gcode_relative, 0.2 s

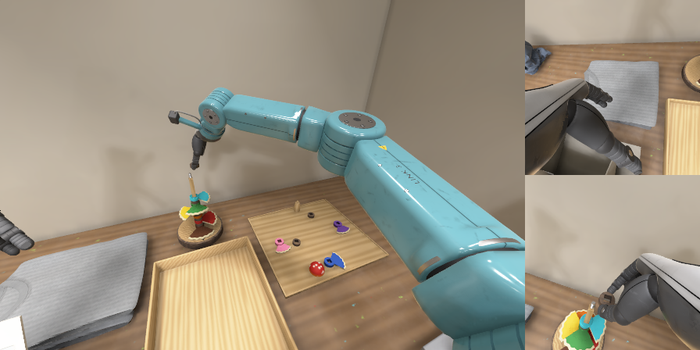R 737 -203 282, 17 34 -93, 92 -40 2, 12, tips 15 28 124, 15 66 125, 7 44 66. L 586 131 284, -31 -40 -86, -79 -40 47, 96, tips 15 12 123, 21 -106 124, 4 -106 125. Base. Head -36 28. Camera 175 -54 530, 72 -51 -47, -58 -81 0

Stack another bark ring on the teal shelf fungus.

T1 G91 G1 X4.6 Y10.6 Z-8.1 A0.1 B0.0 C-2.4 S0.0
